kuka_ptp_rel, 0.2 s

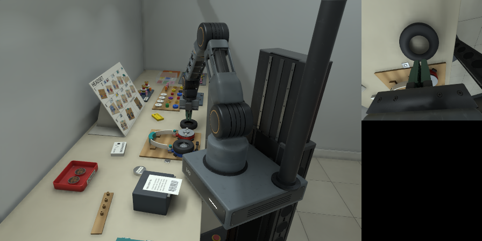R joints 100 36 106 0 39 -158, -19 -442 62, 0 1 -100, -85 53 0, 3. Torso joints 503. Base. Camera 531 601 621, -39 -81 -44, -91 42 3

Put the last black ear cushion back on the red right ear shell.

PTP_REL {A1 0.84, A2 3.78, A3 -4.71, A4 -0.01, A5 0.91, A6 -0.84}
GRIP(6.7)
